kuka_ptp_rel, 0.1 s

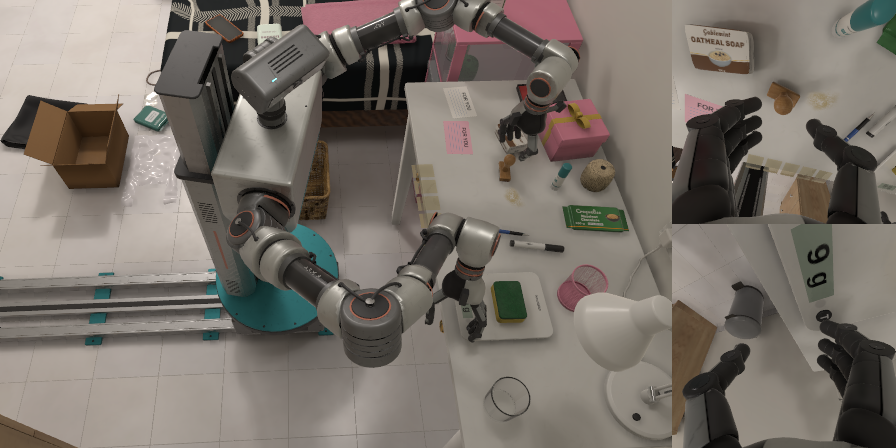R joints 123 40 -123 120 100 -96 76, 522 -322 54, -4 -46 -89, 100 -9 0, 80, tips 0 -50 145, 23 48 146, 0 48 147, -23 48 146. L joints 118 23 -121 62 -59 86 -33, 653 175 124, 0 1 -100, 44 -90 0, 51, tips 0 35 145, 23 -34 146, 0 -34 146, -23 -34 146. Torso joints 453. Base. Camera 314 -808 1215, -7 52 -85, 99 16 2

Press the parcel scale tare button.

R: PTP_REL {A1 1.23, A2 0.40, A3 0.77, A4 0.23, A5 1.28, A6 -1.16, A7 -0.37}
R: GRIP(80.0)
L: PTP_REL {A1 -0.06, A2 -0.08, A3 -0.01, A4 -0.14, A5 0.02, A6 0.03, A7 -0.06}
L: GRIP(51.5)
